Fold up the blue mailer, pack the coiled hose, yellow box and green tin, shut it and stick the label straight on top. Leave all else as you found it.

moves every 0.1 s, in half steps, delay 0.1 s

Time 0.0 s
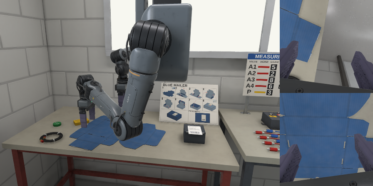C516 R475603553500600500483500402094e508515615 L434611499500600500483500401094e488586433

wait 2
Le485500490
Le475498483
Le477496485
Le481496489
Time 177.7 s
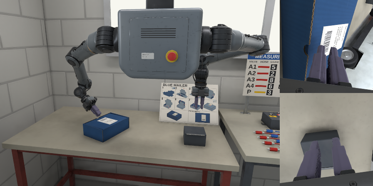C516 R592609552500600500599500489023e654513525 L434629574566558453548419467009e407531557

L508504494527500537503e426466413
L509504496531500542491e443468425
L512508496536500553500
L512510493543500562500
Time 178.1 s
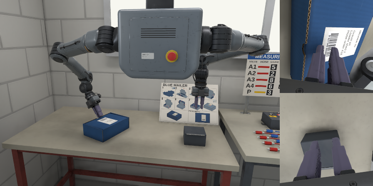C516 R592609552500600500599500489023e654513524 L436630572543585469570447452012e391523540

L513508491547500564500
L512506493539500553500
L506512498521500529500
L500518500
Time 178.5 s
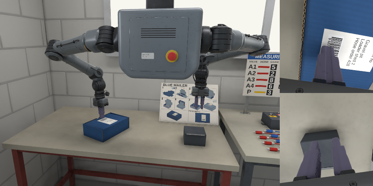C516 R592609552500600500599500489023e654513525 L439632571504600497582495443000e387520535

L497516500
L499512498
L502510499
hold
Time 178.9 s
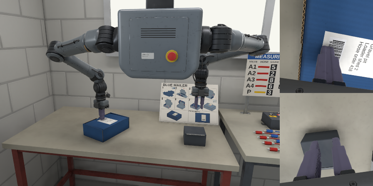C516 R592609552500600500599500489023e654513525 L438635571502600499582498443000e388522536

L502498499
L510492493
L529492479
L537498473
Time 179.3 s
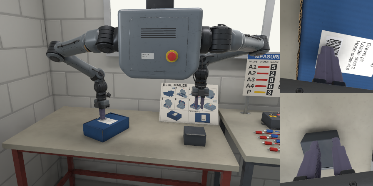C516 R592609552500600500599500489023e654513525 L440634570502600499582498443000e388522536

L524506482
L506508495
L498508501
hold
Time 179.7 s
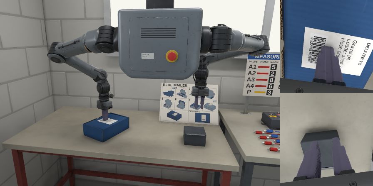C516 R592609552500600500599500489023e654513525 L444634566502600498582497443000e389523537

L498498501
L508492497
L529492481
L538498474
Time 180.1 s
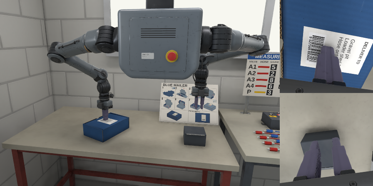C516 R592609552500600500599500489023e654513525 L446633565502600499582498443000e389523537

L524506482
L505510496
L498510501
L500506500
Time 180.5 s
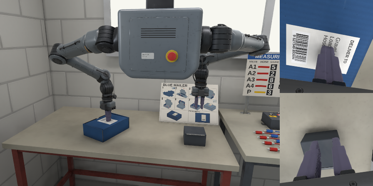C516 R592609552500600500599500489023e654513525 L450634562502600498582497443000e391525539

L500498500
L508492494
L529492479
L538500474
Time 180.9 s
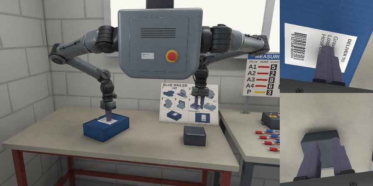C516 R592609552500600500599500489023e654513525 L452633561502600498582497443000e391525539

L524506485
L506508495
L497508500
hold
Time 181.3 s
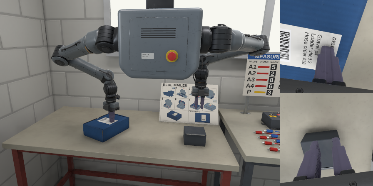C516 R592609552500600500599500489023e654513525 L456634558502600499582497443000e393528541

L497498500
L497494500
L500494500
hold
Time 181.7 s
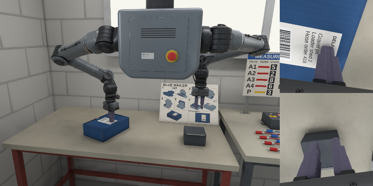C516 R592609552500600500599500489023e654513525 L456633558502600498582497443000e392527541

hold
hold
R500496500500500500535 L498460501500500500528
R500490500500500500540e500486503 L498422501500500500540
R498488501500500500540e498484504 L498412501500500500540
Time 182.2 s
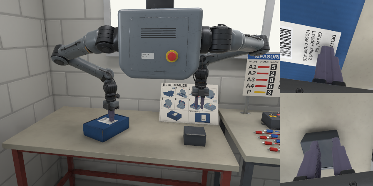C516 R592609552500600500599500489023e654513524 L456632558502600498582497443000e392526540

R500490500500500500540e498492501 L502416499500500500540
R502494499500500500540 L502416499498500501540
R500498500500500500540 L500422500498500501540
R500500500500500500533 L498452501500500500540
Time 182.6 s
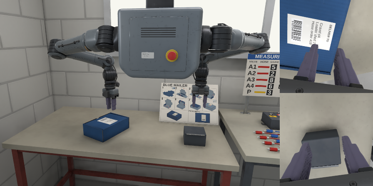C516 R592606552500600500599500489061e654511525 L456610558502600499582497443037e389518538

L500484500500500500540
L502500499498500501528
hold
L500500500
